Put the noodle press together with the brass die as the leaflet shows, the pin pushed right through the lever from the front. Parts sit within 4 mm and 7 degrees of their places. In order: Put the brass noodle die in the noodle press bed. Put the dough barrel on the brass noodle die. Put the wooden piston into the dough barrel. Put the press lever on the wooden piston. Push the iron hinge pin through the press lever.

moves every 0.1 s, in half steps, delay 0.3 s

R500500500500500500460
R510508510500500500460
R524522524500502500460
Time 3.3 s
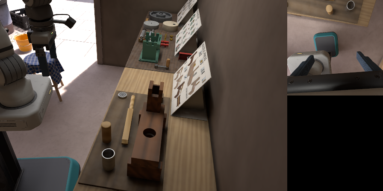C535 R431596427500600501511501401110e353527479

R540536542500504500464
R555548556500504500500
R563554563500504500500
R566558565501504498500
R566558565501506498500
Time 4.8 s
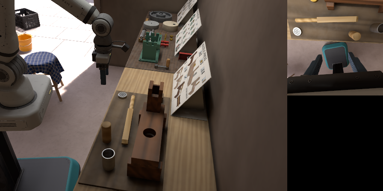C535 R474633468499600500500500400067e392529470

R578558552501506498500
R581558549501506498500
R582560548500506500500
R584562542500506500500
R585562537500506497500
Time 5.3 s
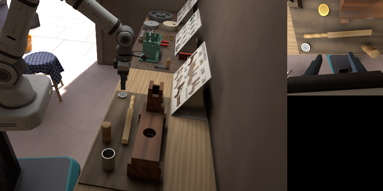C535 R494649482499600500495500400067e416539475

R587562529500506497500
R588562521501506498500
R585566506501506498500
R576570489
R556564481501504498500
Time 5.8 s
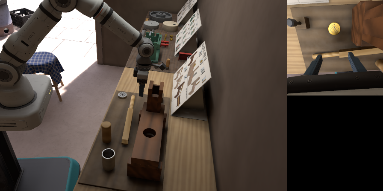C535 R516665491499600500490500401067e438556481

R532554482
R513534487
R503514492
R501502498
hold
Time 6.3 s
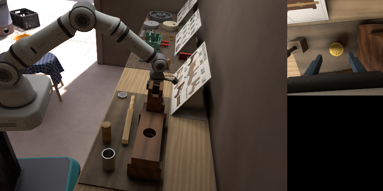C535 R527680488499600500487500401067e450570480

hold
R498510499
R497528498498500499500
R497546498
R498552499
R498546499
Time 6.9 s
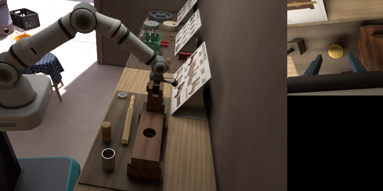C535 R527683488500600500487500401067e450571480

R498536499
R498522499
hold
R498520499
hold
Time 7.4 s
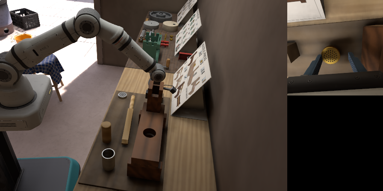C535 R527692488501600501487501401067e453575480

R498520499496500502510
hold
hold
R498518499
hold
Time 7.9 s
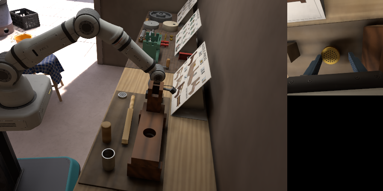C535 R527692488501600502487502401077e453575480

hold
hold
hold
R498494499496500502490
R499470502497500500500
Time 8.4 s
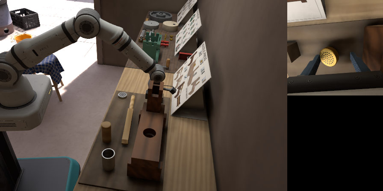C535 R527692488501600502487502401077e453575480

R503448512497500500500
R503442518
R502456507496500502500
R497476490
R495500483
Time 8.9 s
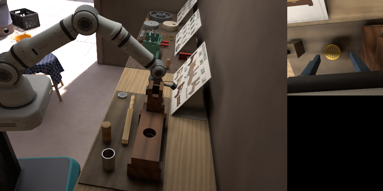C535 R528683490501600501487501401077e450571481

R496516486
R498518493
hold
hold
hold
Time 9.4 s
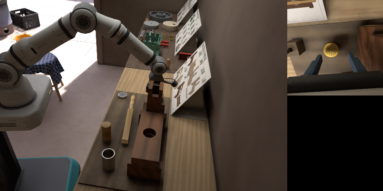C535 R527683488500600500487500401067e450571480

R505516509
R511530519
R512542517
R507542508
R502538501
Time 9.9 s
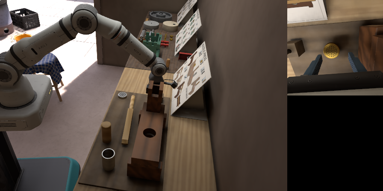C535 R529687490500600500487500401067e452573481

R500528500
R500514500
R500504500
hold
hold
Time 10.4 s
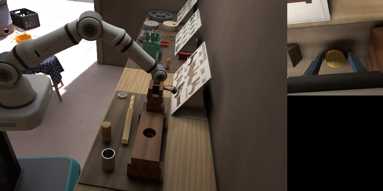C535 R529695490500600500487500401067e455579482

R500500500500500500460
R499498502500500500460
R499498502500500500460
R500500500500500500460
R498500499500500500460
R498500499500500500490
R500500500500500500490
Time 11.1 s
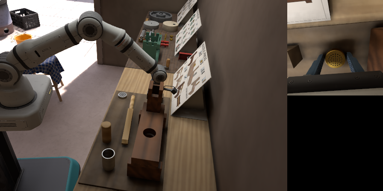C535 R529695491500600500487500401051e455579482

R500500500500500500490
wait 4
R497482500
R490460503
R472438506
R450430509
R434426506499500502500
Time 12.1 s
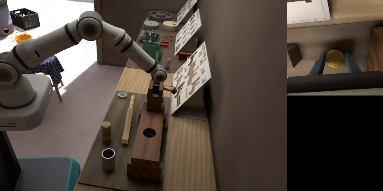C535 R529693491500600500487500401050e453576482

R426424503
R424424493
R424424483
R429424467
R439426451
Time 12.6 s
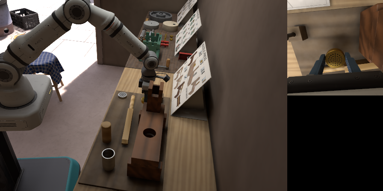C535 R514674492500600499487499401050e438556481

R455432431
R474440418
R492452407
R507462401
R520472398
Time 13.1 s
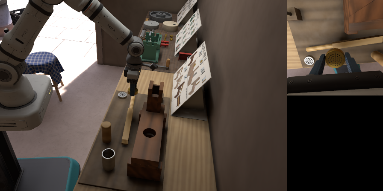C535 R499656480500600499487499401050e422542474

R530480398
R539490400
R543494401
R548500405
R551504407498502499500
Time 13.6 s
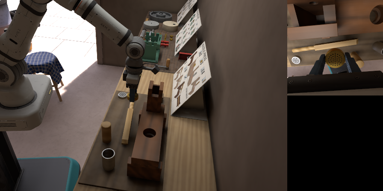C535 R504648452499600500487500401050e423543463

R553512412
R550516417
R540520437
R527518460
R514512483
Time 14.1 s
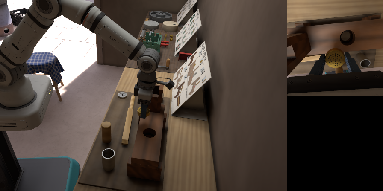C535 R517650428500600499486499401050e434554452

hold
hold
hold
hold
hold
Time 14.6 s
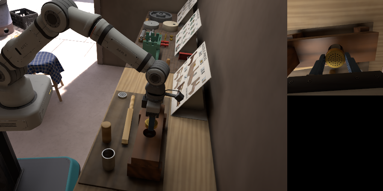C535 R521653423500600499486499401050e438558449

R497516498
R497534498
R497540498501500498500
R498532499
R498522499
R500518500
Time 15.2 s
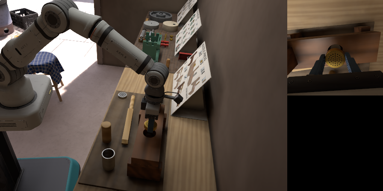C535 R520658422500600499486499401050e439560448

R500514500
R499512502
R500506500
hold
R500502500
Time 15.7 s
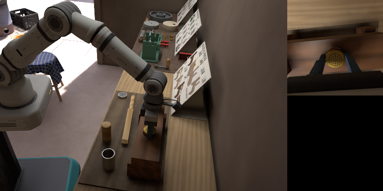C535 R520664422501600499486500401050e441562448

hold
R500504500498500499524
hold
R500504500499500502500
hold
hold
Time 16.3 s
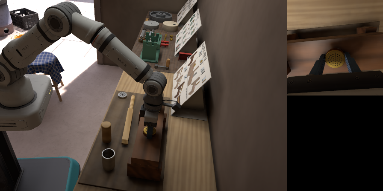C535 R520664422501600500487500401057e440561448

hold
hold
hold
R494482501
R484460495
R458448479
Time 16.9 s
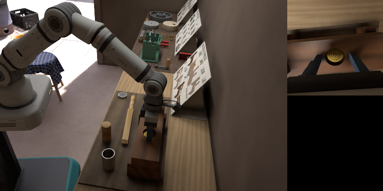C535 R520664422500600500487500401074e441562448

R431458468
R412478460
R406496458
R407514456
R410526459
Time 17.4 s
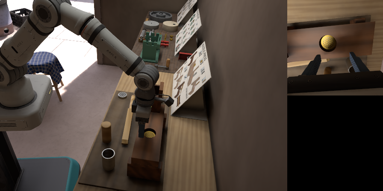C535 R508655416501600499486499401074e430552447

R416538461500498503500
R425544466
R447546476
R470538486
R487522494
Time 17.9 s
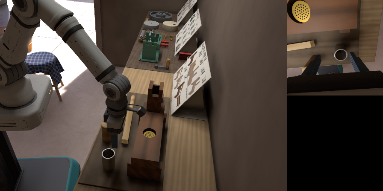C535 R485662406500600500487500401074e420546442

hold
hold
R500500500
R500504500
R500522497
R500542497
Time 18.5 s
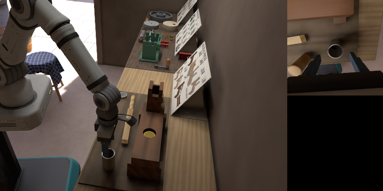C535 R481668404500600499487499401074e420547440

R500558497
R500562500
R500552500
R500538500
R500520500
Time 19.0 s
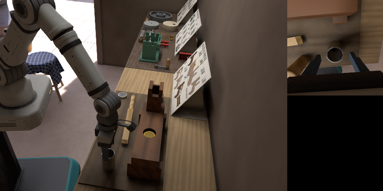C535 R481677403499600499487499401074e425552437

hold
hold
hold
R500500500501500498460
R500500500501500498460
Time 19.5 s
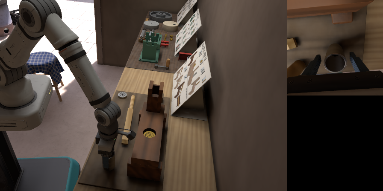C535 R481684403500600499487499401074e428554435

R500500500500502500460
R500500500500500500460
R500500500500500500460
R498500499500500500460
R498500499500500500490
R500500500500500500490
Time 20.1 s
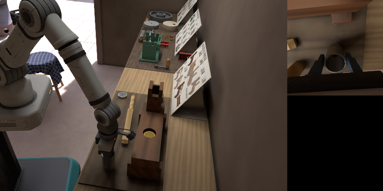C535 R481684404500600500487500401050e428554435

R500500500500500500490
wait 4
R500474500
R503446502
R514416511500500497500
R525400520499500494500
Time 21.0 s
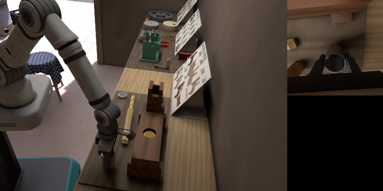C535 R481683403500600500487500401050e427553436

R537396527498500493500
R545402531498500493500
R555410534499500492500
R564416535499500489500
R574424539499500489500
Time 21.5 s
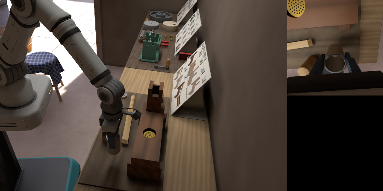C535 R488659409505600499487499401050e419544444

R583436540497500490500
R593462538497500490500
R591488534499500492500
R568512524501500493500
R541526512
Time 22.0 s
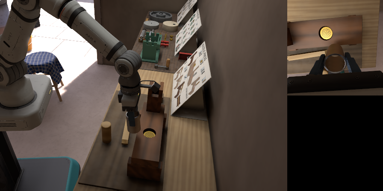C535 R508642419513599497487499401050e421544451

R516520505500500497500
hold
hold
hold
hold
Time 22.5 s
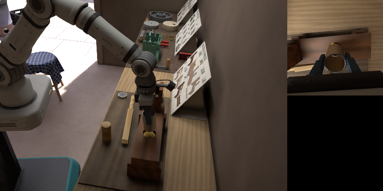C535 R519646422516599497487499401050e428549451

hold
R500510500
R501520498501500498500
R501526498
R498520499
R497516500
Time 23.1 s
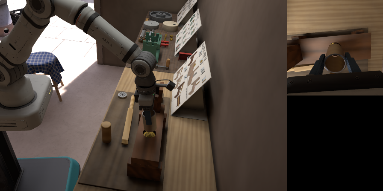C535 R519647422516599497487499401050e429549451

R500512500
R500508500500500503500
R497504500501500508500
R500504500502500514500
R506508499502500520500
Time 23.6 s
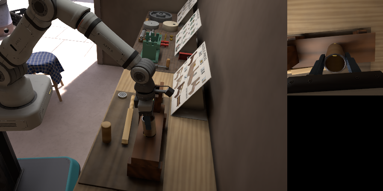C535 R519652422517599498487500401050e430551450

R510514497502500520500
R508516499502500517500
R504508501
hold
hold
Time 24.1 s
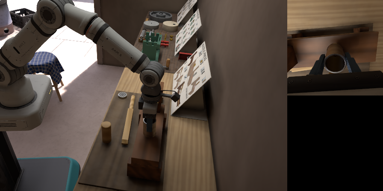C535 R520655422502600499487500401050e438559448

hold
R500498500
R500500500500500500516
hold
hold
hold
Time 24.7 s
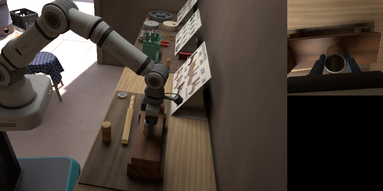C535 R521656422500600500487500401050e439559448

hold
hold
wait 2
R500474500
R497452500
R483440505
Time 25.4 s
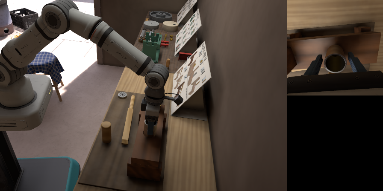C535 R521656422500600500487500401066e439559448

R463446511
R434460522
R411480529
R399502534
R399518534
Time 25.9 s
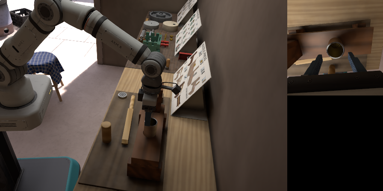C535 R513644424500600500487500401066e430550451

R401534534
R403542532
R411552531
R422556527
R445554518
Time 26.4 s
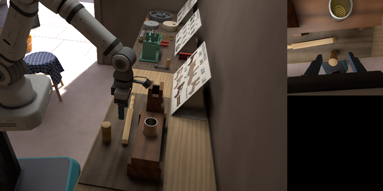C535 R488649433500600499487499401066e413538456

R467542509
R486524504
R496508502
hold
hold
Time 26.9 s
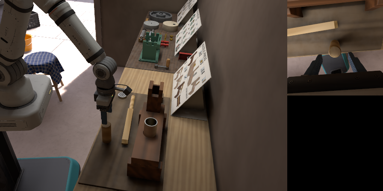C535 R475661437500600499487499401066e410537457

R500522500
R500544500
R500558500
R500556500
R500546500501500498500
R500534500
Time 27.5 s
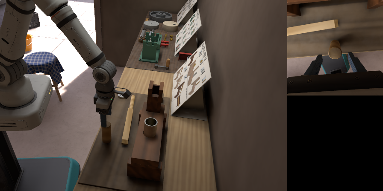C535 R475669437500600500487499401066e415539456

R500518500
hold
hold
hold
R500500500500500500460
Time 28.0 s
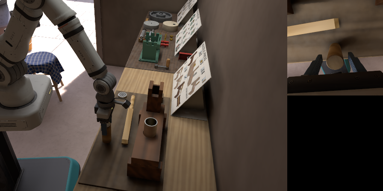C535 R475676437500600500487500401066e420543454

R500500500500500500460
R500500500500500500460
R500500500500500500460
R500500500500500500460
R500500500500500500490
R500500500500500500490
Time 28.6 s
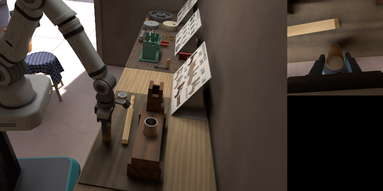C535 R475676437500600500487500401043e420543454

R500500500500500500490
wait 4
R501472498
R506444499
R518416494
R532404489
R544398484
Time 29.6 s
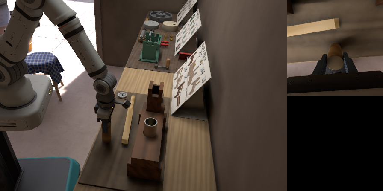C535 R475673437500600500487500401040e417540455

R551398481
R555402480
R560404479
R564408477
R570412476
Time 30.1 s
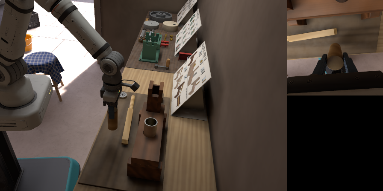C535 R485648434500600500487500401040e410537457

R577420474
R582428474
R588446470
R589468469
R570500476
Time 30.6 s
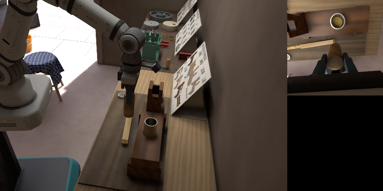C535 R505623427500600500487500401040e418541454

R545522485
R519518495
hold
R500500500
hold
